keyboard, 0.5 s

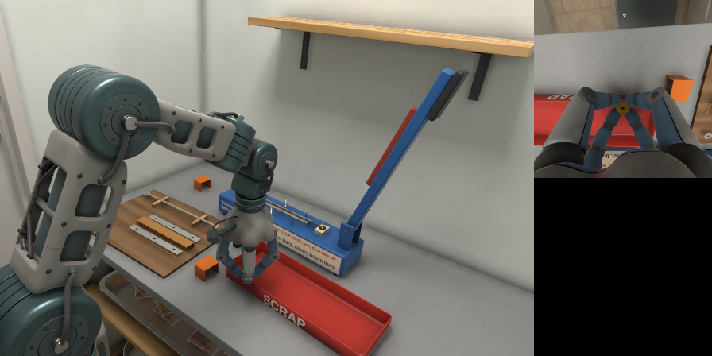R -10 522 615, 0 100 0, -9 0 100, 18, tips 0 -19 156, 19 0 156, 0 18 156, -18 0 156. Base. Camera 587, 3 44 90, 100 -6 0

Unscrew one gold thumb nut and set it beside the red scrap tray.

> a16 f43 s56 x15 index -1 -1 1 ring 0 -1 0
